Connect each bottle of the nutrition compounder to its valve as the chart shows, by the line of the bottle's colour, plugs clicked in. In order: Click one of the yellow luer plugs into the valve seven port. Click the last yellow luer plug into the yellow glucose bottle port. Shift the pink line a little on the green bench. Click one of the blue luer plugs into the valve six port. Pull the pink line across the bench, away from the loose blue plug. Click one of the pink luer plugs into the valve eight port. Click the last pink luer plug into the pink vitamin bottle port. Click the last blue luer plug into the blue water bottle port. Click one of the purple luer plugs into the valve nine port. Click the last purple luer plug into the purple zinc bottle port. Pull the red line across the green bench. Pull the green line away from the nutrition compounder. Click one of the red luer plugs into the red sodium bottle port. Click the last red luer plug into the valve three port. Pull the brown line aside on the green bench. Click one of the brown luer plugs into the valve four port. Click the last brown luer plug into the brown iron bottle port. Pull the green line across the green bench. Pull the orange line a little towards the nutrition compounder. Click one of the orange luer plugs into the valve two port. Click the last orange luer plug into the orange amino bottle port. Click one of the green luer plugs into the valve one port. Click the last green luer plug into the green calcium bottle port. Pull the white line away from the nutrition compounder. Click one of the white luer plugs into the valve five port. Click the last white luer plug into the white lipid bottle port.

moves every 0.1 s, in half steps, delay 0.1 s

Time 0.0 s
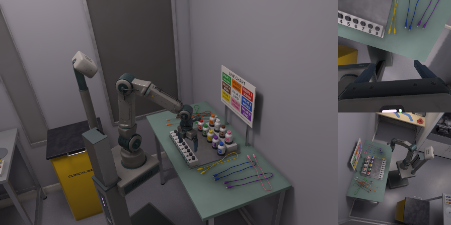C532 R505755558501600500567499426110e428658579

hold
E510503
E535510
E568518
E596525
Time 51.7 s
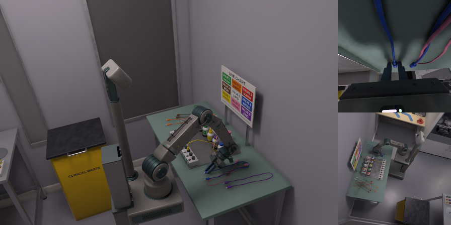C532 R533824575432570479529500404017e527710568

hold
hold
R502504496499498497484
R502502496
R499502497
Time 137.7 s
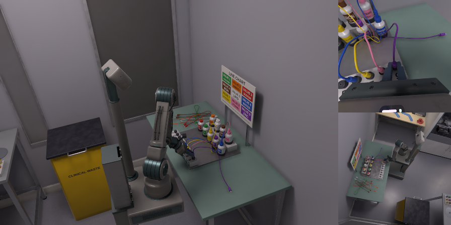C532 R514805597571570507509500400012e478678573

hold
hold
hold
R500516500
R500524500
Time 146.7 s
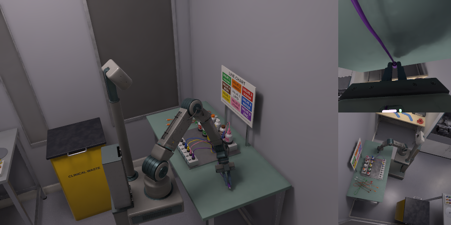C532 R562816539511575434599496513013e512695571

R476420571527528486500
R479428579529526487500
R482432582529526487500
R484434588529526487500
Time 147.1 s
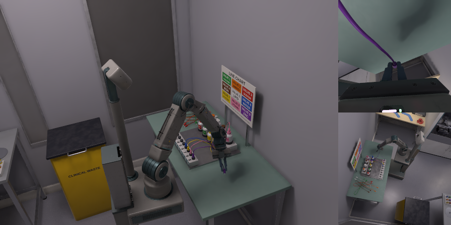C532 R557799553509585448599485492013e502680562

R488436592529524485500
R490438593529524485500
R493440597529524485500
R495444598529524485500e466484492
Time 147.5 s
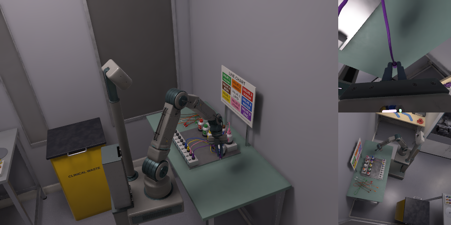C532 R554786572510593466594479472013e493673556

R498446599529522485500e468486498
R501448598529522485500
R503450597532522485500
R503456597532522485500
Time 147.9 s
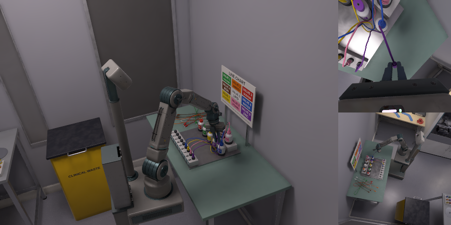C532 R554774593516597483585478452013e487670555

R504458596532522485500
R506462592532522485500
R508468588532520485500
R508476584532520485500
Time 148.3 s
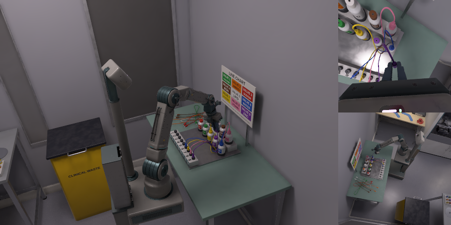C532 R555765613526597502573482435013e483669556

R508484580531520482500
R509494569531522482500
R508506557531522482500
R505524545529522481500
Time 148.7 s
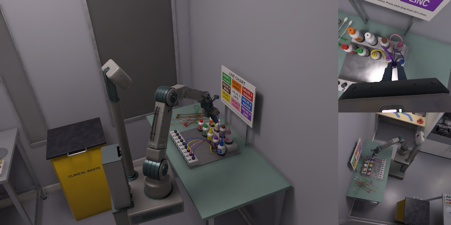C532 R557761629539590518561490421013e480670560

R503542535526522479500
R499568520522524477500
R498586508519526478500
R498590499514522480500
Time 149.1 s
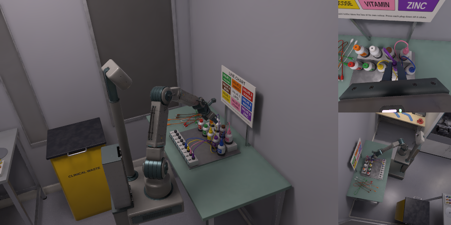C532 R557770636554580526546498411013e472674570

R500582496509516482500
R501566494503510488500
R500550496
R502528496
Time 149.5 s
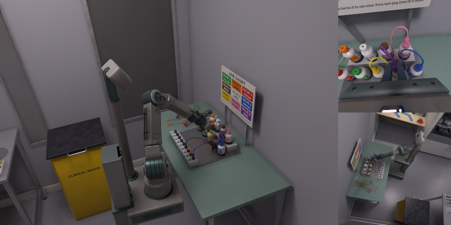C532 R557788637567571525535500406013e457691590

R501510498
hold
hold
hold
hold
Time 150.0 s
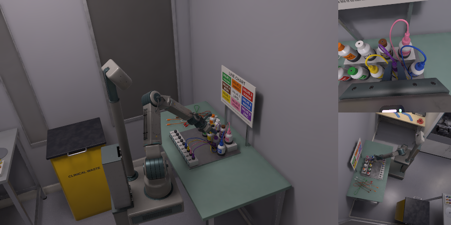C532 R557790637566571524534500406013e458692591

hold
R502504496
R503510495
R503514495
R503514499
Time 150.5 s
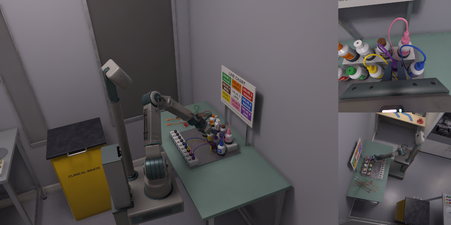C532 R557792636566571524534500406013e458693591

R501518498
R501522498
R501518498
hold
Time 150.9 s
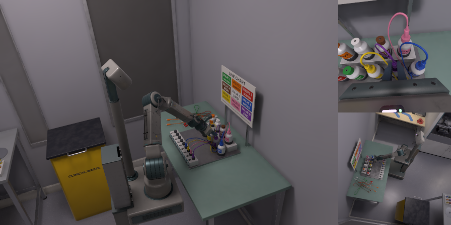C532 R558794636567570525535501406013e458695593

hold
hold
R500520500
R500530500
R500530500
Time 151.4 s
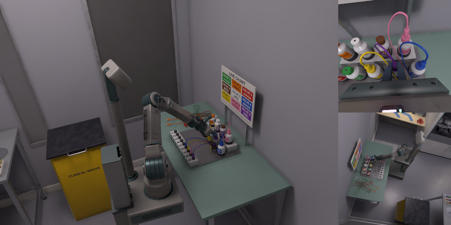C532 R557795636567570525535501406013e457696594

hold
hold
R500510500
R500500500
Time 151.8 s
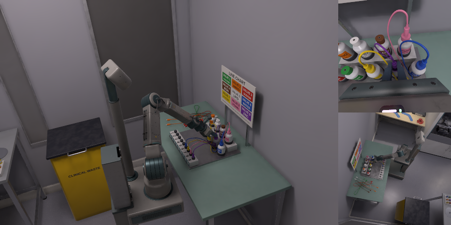C532 R557796636568569525534501406013e456698595

R500498500
hold
hold
E493500
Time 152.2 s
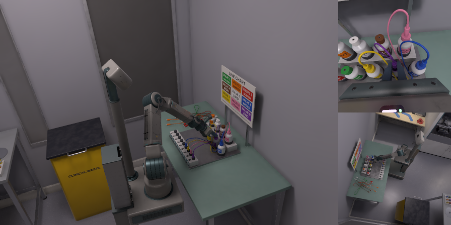C532 R558796636566571524534500406013e458696594

E471500
E438500
E403500
E375500
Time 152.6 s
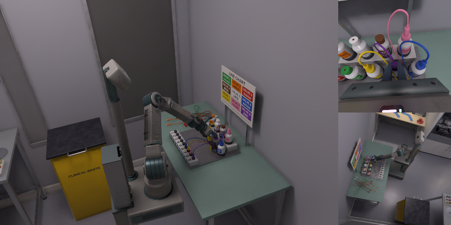C532 R558796636566571524534500406013e458696594

E360500
E359500
E372500
E400500
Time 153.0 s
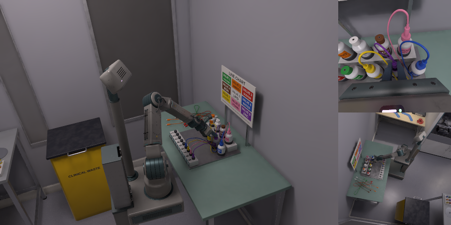C532 R558796636566571524534500406013e458696594

E437500
hold
hold
hold
